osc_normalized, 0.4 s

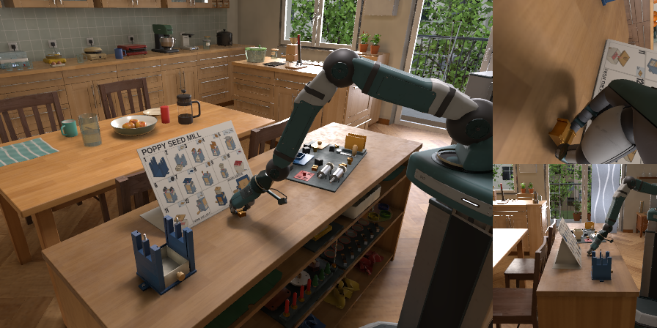R 489 -444 817, -14 -56 -82, 99 -5 -14, 8, tips 15 31 124, 15 65 126, 6 43 72. Base. Camera 883 522 1474, -36 -84 -42, -92 39 1

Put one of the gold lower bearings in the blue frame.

[0.004, 0.001, 0.348, 0.000, 0.000, 0.000, 1.00, -0.005, -0.032, 0.006, -0.003, 0.023, 0.006, 0.001, 0.002, -0.027, 0.000, 0.000, 0.000]
